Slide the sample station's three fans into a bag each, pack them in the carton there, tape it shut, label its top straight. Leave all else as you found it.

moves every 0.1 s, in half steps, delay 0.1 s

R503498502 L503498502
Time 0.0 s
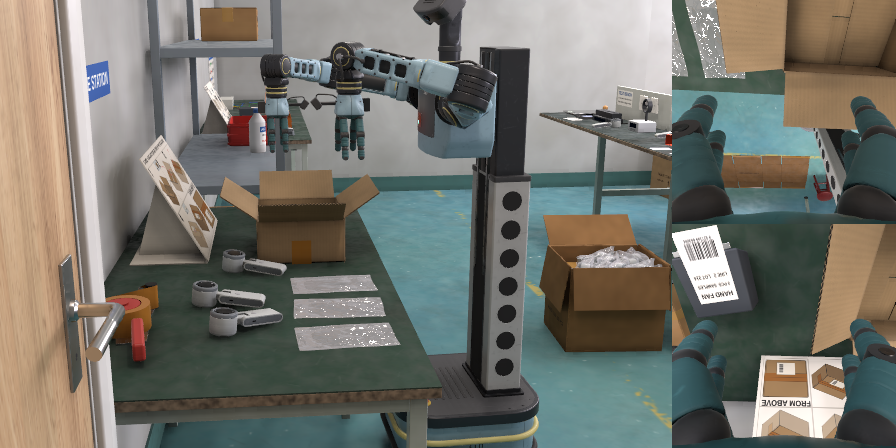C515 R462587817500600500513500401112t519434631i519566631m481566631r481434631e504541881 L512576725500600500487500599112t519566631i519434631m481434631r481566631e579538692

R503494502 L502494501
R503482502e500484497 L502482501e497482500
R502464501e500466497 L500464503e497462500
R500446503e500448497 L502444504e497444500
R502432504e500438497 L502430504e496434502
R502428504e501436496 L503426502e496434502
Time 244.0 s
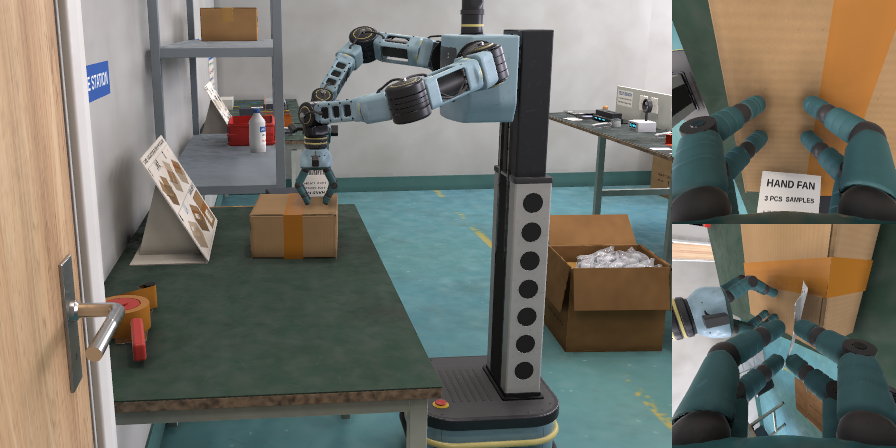C515 R491594804495561421499579562005t519495631i519516631m481508631r481493631e528520903 L491614764500600500400500500032t519524631i519476631m481476631r481524631e546546712

Rt500501499i500497499m500499499r500502499
Rt500504498i500492497m500494497r500507496
Rt500506497i500489496m500491495r500510495
Rm500491496
Li500498500m500498500
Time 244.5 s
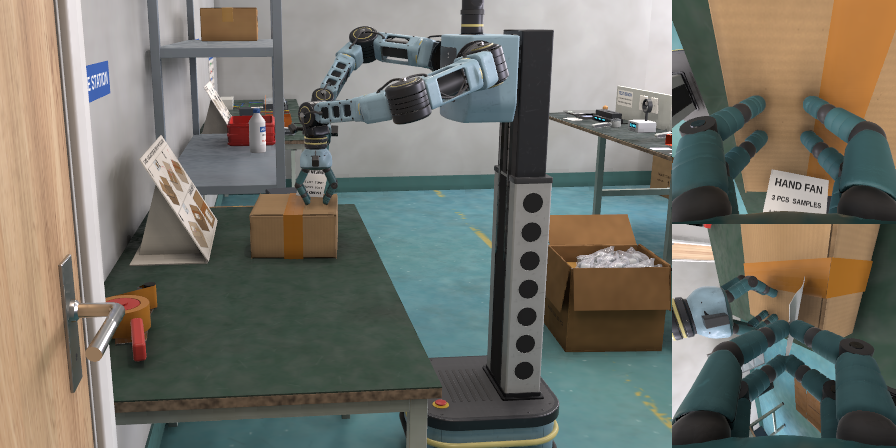C515 R491594804495561421499579562000t519498630i519511630m481506630r481497630e528520903 L491614764500600500400500500032t519524631i519476631m481476631r481524631e546546712

hold
Li500498501m500498501
R501498498
R501492498 L503508502
R501486498m500491496
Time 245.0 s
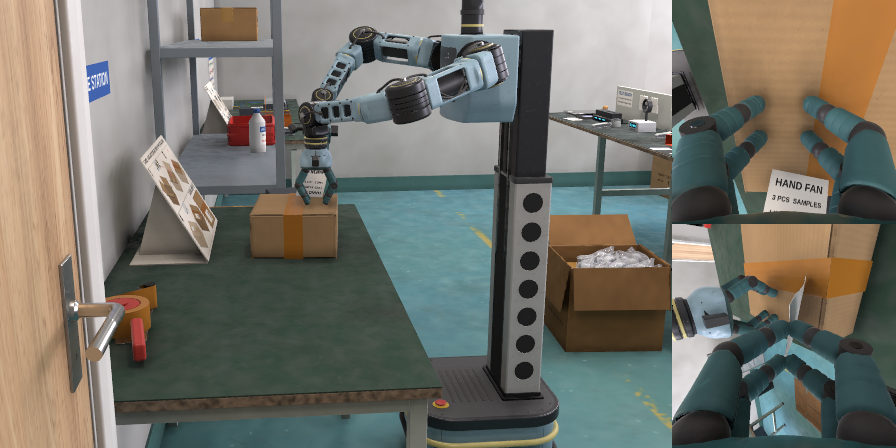C515 R491594804495562421499579562000t519498630i519511630m481507630r481496631e528520903 L491614764500600500400500500032t519524631i519476631m481476631r481524631e546546712

R502480497 L503510502r500500501
R502478497
R502476497 L503510500
R501476498
R501480498 L505510494r500499500
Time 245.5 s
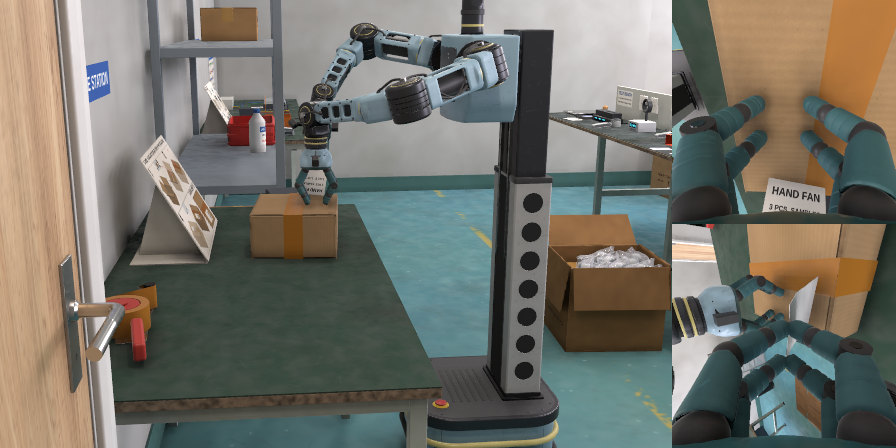C515 R491590803495562421499579562000t519498630i519511630m481507630r481496631e528517902 L491614764500600500400500500032t519524631i519476631m481476631r481524631e546546712

R501484498 L504510488
L507510478
L508510468
L508510458m500498500
R501498496 L509510453
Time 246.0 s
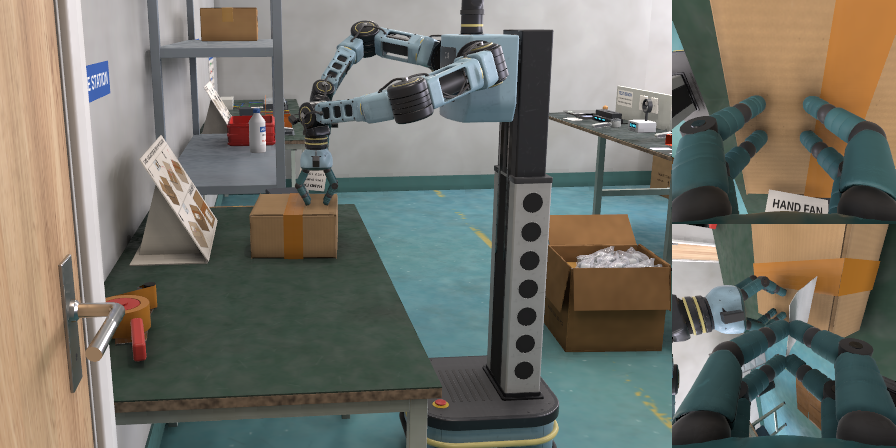C515 R491588803495561421499579561000t519498630i519511630m481507630r481496631e528515903 L491614760500600500400500499032t519524631i519476631m481476631r481523631e548546710

L509510456r500501499
L507510462
L505510474r500501500
hold
Li500497501
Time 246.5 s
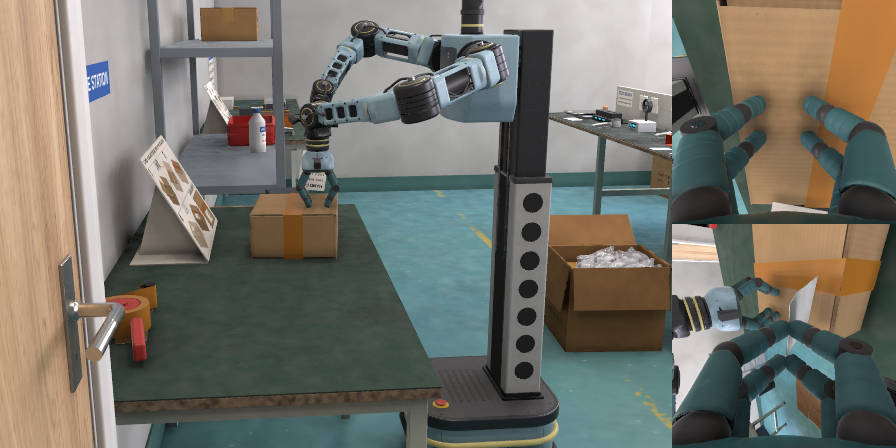C515 R491588803495561421499579561000t519498630i519511630m481507630r481496631e528515902 L492614755500600500400500499031t519524631i519477631m481475631r481524631e550546707

hold
Lm500500501
Li500496501
L503510492
hold
R501500496
hold
R502500494
Lm500501500
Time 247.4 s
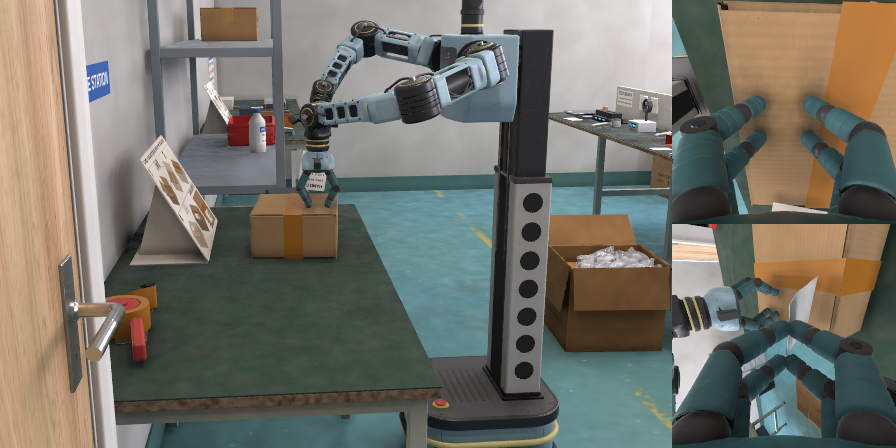C515 R491588803495561421499579561000t519498630i519511630m481507630r481496631e528515902 L492614755500600501400500500031t519524631i519477631m481475631r481524631e551545707

Li500495501
hold
Lt500500501
hold
R500500490 L500500490
R500500477501498498500 L495480483
R500500462501496498500 L493460477500502500500t501501500
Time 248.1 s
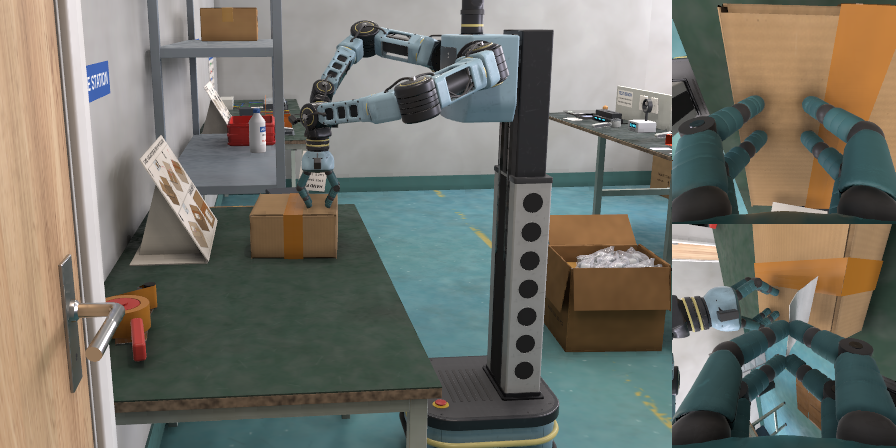C515 R491588802496561421499579562000t519498630i519511630m481507630r481496631e528515901 L492614754500600500400500500034t518524632i519473632m481476631r481524631e551545706

R501500450500494497500 L491442473i500501500
R503498441500492497500 L495436471t500500499i500503499
R505498435500490497500 L496436466500502500500
R503500428500490497500 L498440460
R501500424498490499500 L498444455
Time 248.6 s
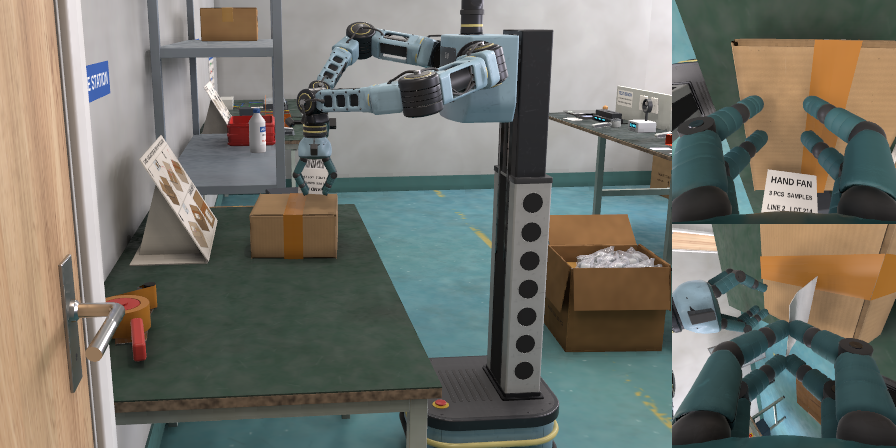C515 R491588788502562421497579562000t519498630i519511630m481507630r481496631e524517891 L490601747500600500400500501033t519524631i519475631m481476631r481524631e553541703

R502500423498490499500 L501446450i500501500e514472483
R502500423498490499500 L503448444
R503500428500490497500 L506456451
R502498433500490497500
R502498440498492499500 L504486485
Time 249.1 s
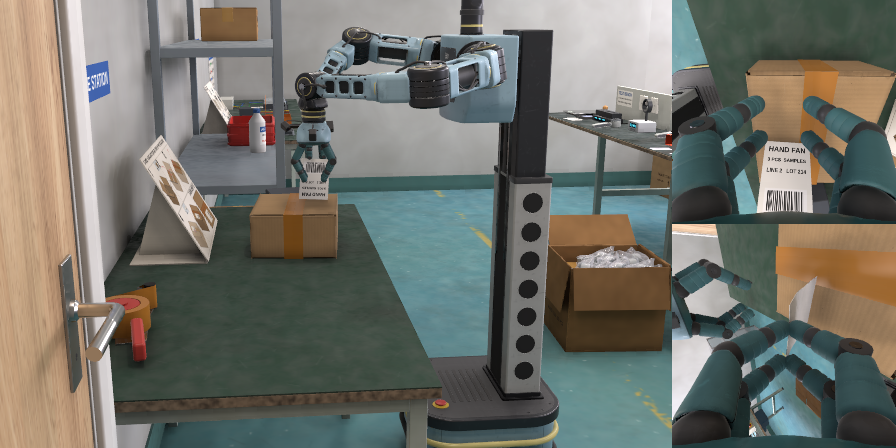C515 R491588775509562422494579561000t519498630i519511630m481506630r481497630e520521878 L490593738500600500400500501032t519524631i519476631m481476631r481524631e557536699

R501500447498492499500t500504498e496518443
R501500460e499510453
Re499506469
R503498490
hold
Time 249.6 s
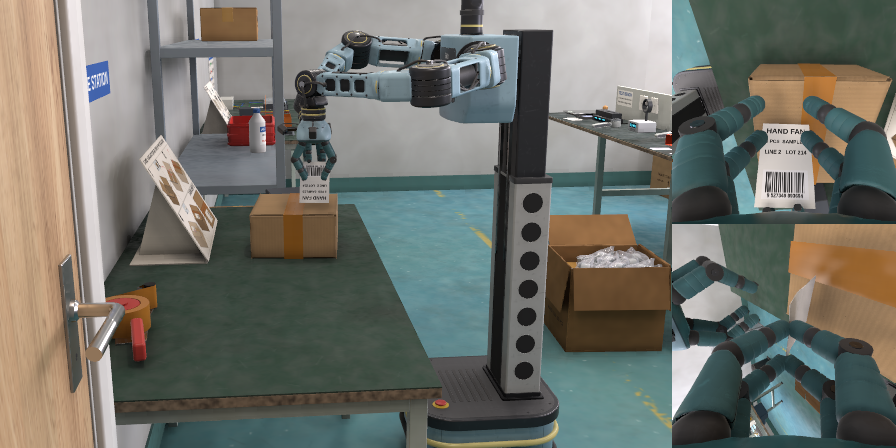C515 R491589767512561422493579561000t519498630i519511630m481505630r481497630e520522870 L490593737500600500400500501032t519524631i519476631m481476631r481524631e557536699

hold
hold
Rr500508496
hold
R502498504
R502498507
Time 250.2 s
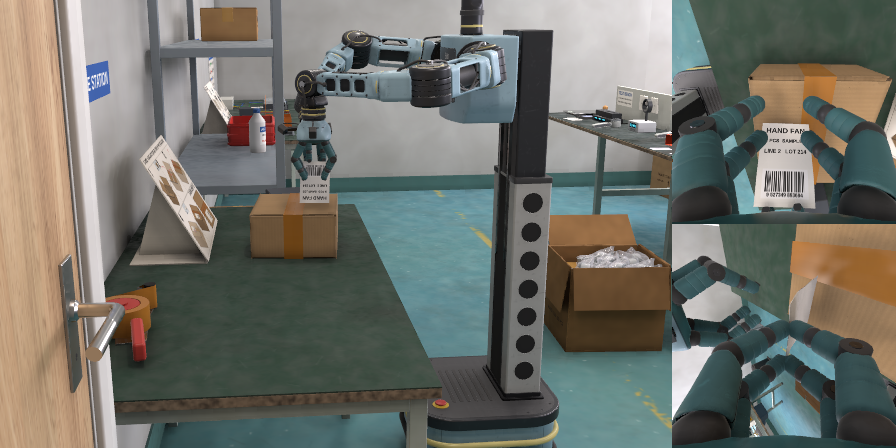C515 R491588767512561422493579561000t519498630i519511630m481505630r481497630e520522870 L490593737500600500400500501032t519524631i519476631m481476631r481524631e557536699

hold
hold
hold
hold
R505506504500498500500 L504500508
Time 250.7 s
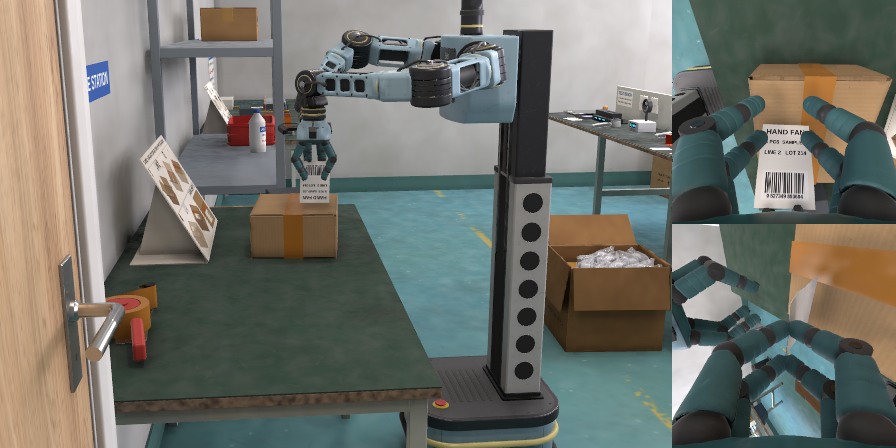C515 R491588767512561422493579561000t519498630i519511630m481506630r481497630e520522871 L490593737500600500400500501032t519524631i519476631m481476631r481524631e557536699

R508514503500496500500 L503500515
R509520505 L502500520
R508526506500496500500 L503500522
R506530512 L503502525
R504536521 L503504525
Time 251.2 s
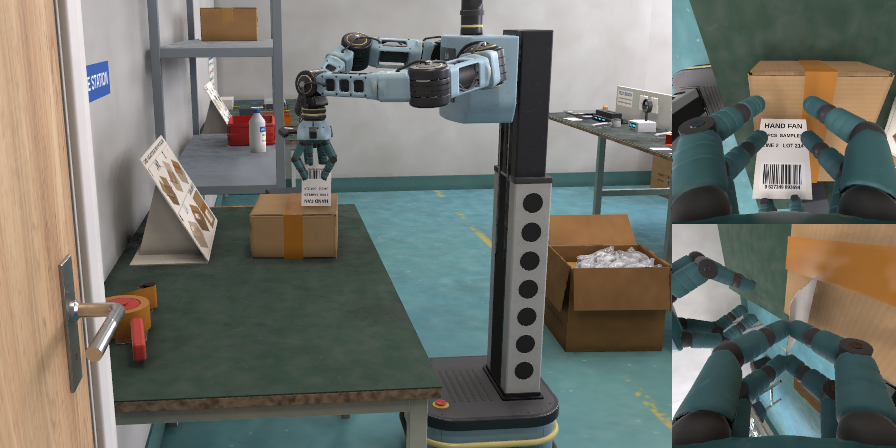C515 R492592768514561422491579561000t519498630i519511630m481506630r481497630e520525871 L490593740500600500400500501032t519524631i519476631m481476631r481524631e556537700

R502540527 L503506528
R504542531 L503510528
R502542532502498501500 L504516531
R504542531503500500500 L504520531
R503540528 L502524532
